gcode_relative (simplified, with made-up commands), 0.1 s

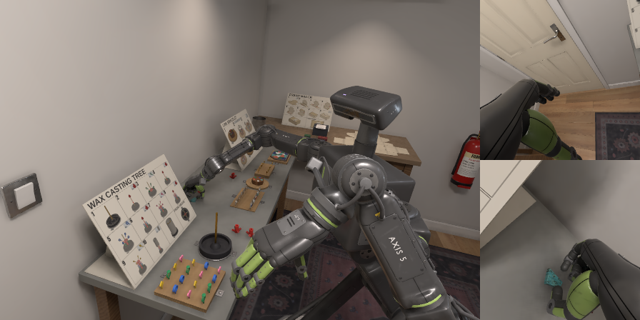R 518 -451 11, -5 -11 -99, 89 -46 1, 15, tips 17 26 106, 17 68 108, 6 44 74, -10 40 66, -22 39 59. L 427 389 360, 1 0 -100, -100 -1 -1, 96, tips 15 12 123, 21 -106 124, 4 -106 125, -13 -107 122, -28 -104 102. Base. Camera 574 741 736, -20 -90 -40, -98 19 7

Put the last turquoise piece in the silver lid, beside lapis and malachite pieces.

T1 G91 G1 X-0.8 Y0.1 Z-1.8 A0.0 B0.0 C0.0 S14.8
